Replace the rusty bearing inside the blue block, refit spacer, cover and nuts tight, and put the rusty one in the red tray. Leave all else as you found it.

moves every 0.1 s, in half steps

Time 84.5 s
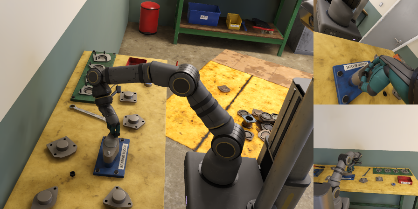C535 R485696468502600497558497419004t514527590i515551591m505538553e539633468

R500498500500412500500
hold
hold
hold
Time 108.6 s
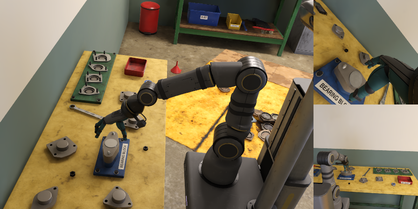C535 R484688457496600500400496504081t513491603i520588605m505586605e584612451

Ri500501500
Rm500501500
R500504500t500507501i500493501m500495500
R500510500499500494500
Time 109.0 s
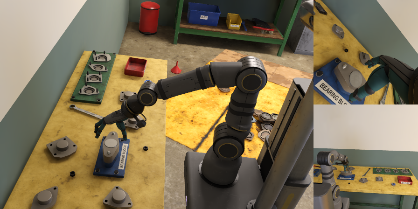C535 R484688457496600500400496504081t513491603i520587605m505588605e584612451

R498520499500500493500m500495500
R498534499500500493500t499505501i500499500m500498500
R499542497t500501500m500497500
R499542497
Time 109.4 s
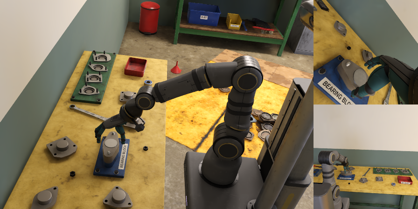C535 R485693456500600500400500504072t513498604i520582605m505583605e581612451

R501536498t500499500
R500528500
R499522502
hold
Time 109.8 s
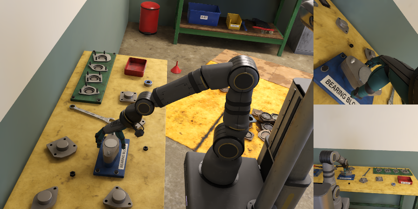C535 R485698456500600500400500504072t513497604i520582605m505582605e579612452

hold
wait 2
Rt500505500i500495500m500495500
hold
Rt500505500i500495500m500495500
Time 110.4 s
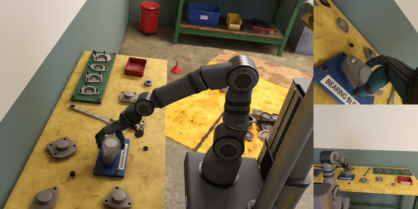C535 R485698456500600500400500504067t513499605i520579605m505579605e578612452

Rt500505500i500495500m501495500
Rt500505500i500495500m501495500
Rt500505500i500495500m500495500
Rt500505500i500495500m500495500
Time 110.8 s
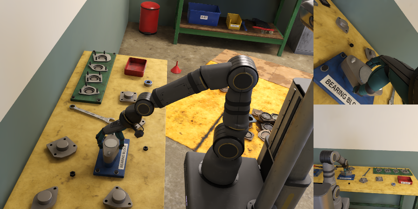C535 R485698456500600500400500504055t513505604i520573605m506573605e578612452

Ri500498500m500498500
Rt501519499i499491500m500492499
Rt502533494i499484499m499485497
R500496500t503538490i498481498m499481496
R500490500
R499480502t503538489i498479497m500480495
R499470502
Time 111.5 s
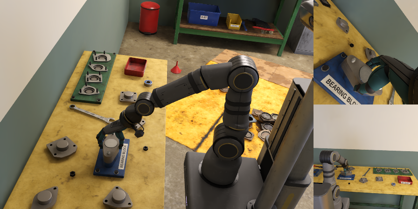C535 R485698456500600500400500504051t513509605i520572605m505572605e579612452

R499462502
R499454502
R499454502
R499454502
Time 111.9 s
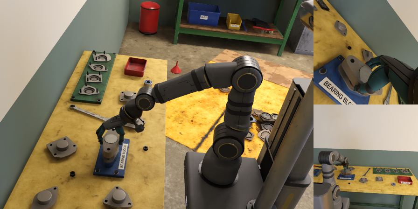C535 R485693456500600500400500504051t513509605i520572605m505572605e581612451

R496458507500498500500
R485454516500496500500
R465456535500492500500
R441468562500486500500
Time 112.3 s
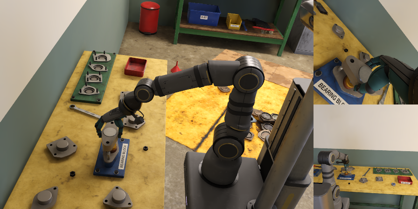C535 R483685458500600500400500502051t513509605i520572605m505572605e582612451

R419482588500482500500
R402492606500478500500
R398504610499478502500
R404524604499476502500
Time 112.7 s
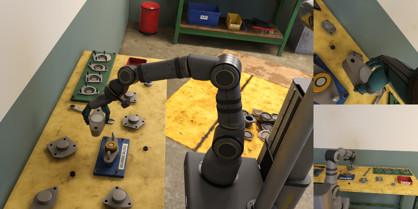C535 R470684471501600500400501493051t513509605i520572605m505572605e566615457

R420550586501480503500
R447576559501484503500
R470588531501488503500
R490584512
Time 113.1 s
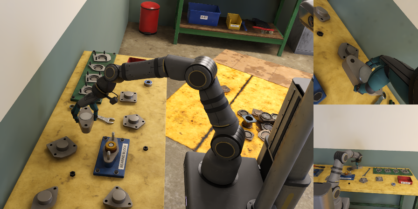C535 R457695485500600500402500481051t513509605i520572605m505572605e551623466

R498570503500494500500
R500550500
R501534498
R501522498
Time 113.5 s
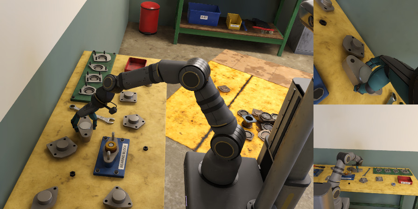C535 R457706485501600500402501478051t513509605i520572605m505572605e548626469

R502514501
R502506501
hold
hold
R500502500t502524496i498487499m500487498
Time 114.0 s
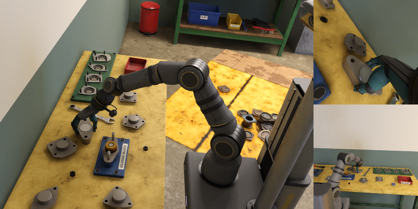C535 R457708485500600500402500478051t513509605i520572605m505572605e547626470

Rt500504500i500498500m500498500
Rt500499500i500501500m500501500
R500498500500498500500t500499500i500502500m500502500
R500488500t500499500i500502500m500502500
R500474500500500500500t500499500i500502500m500502500
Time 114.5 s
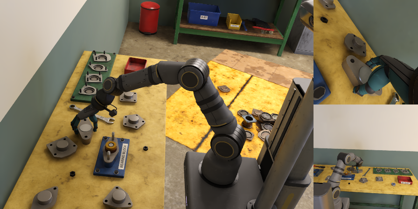C535 R457707485500600500403500477057t513505605i520574605m505574605e547626470

R500452500t500492499i500507500m500507500
R503432499500504500500t500490499i500510500m500510500
R510408492500506500500t500493500i500507500m500507500
R521394478500510500500t500498500i500501500m500501500
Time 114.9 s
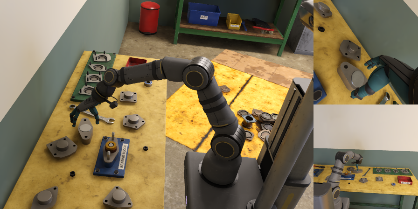C535 R458696485500600500402500480074t512496604i520584605m505583606e550624467

R548406448500516500500i500497500m500498500
R578432417500522500500
R600462393500526500500
R611484384500526500500
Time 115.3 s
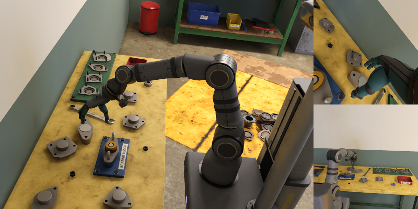C535 R470685471499600500400499492071t512498604i520581606m505581606e565615458

R604504391498524499500
R589518407499520497500
R559532438499514497500
R532540466501508498500
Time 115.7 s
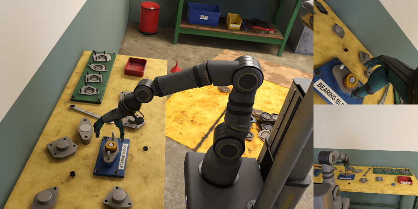C535 R484688457500600500400500503071t512498604i520581606m505581606e582612451

R511544486
R502540497
R500536500
R499530502
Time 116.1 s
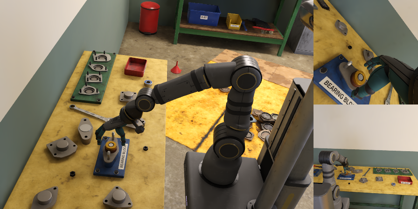C535 R485695456500600500400500504071t512498604i520581606m505581606e581612451

R499520502
hold
hold
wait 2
Rt500506500i500496500m500496500
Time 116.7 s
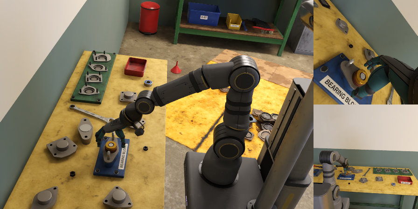C535 R485696456500600500400500504071t512498604i520581606m505581606e579612452

hold
Rt500506500i500496500m500496500
Rt500506500i500496500m501495500
Rt500506500i500496500m501495500
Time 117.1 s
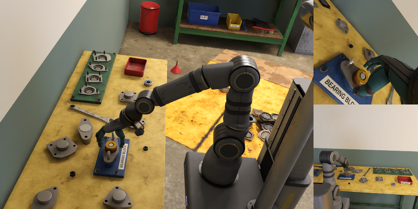C535 R485696456500600500400500504060t513504604i520576606m505577606e579612452

Rt500505500i500496500m500495500
Rt500505500i500496500m500495500
Rt500505500i500496500m500495500
Rt500505500i500496500m500495500
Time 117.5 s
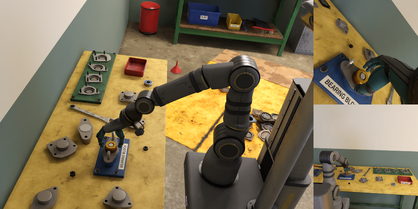C535 R485696456500600500400500504047t513511604i520571606m506570606e579612452

Ri500495500m500495500
Rt500504500i500495500m500494500
Ri500495500m500494500
Rt500504500i500495500m500494500
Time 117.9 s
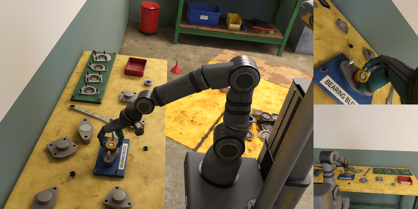C535 R485696456500600500400500504037t513515604i520566606m505564606e579612452

Ri500494500m500499500
Rt500499500i500494500
Rt500503500i499498500m500496499
Rt501510499i499496499m500493498
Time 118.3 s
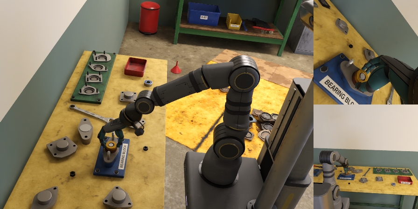C535 R485696456500600500400500504034t512515605i520562606m505562606e579612452

Rt501513498i499495499m500493498
R500496500
R500488500t501512498i499493499m500492498
R500476500500502500500
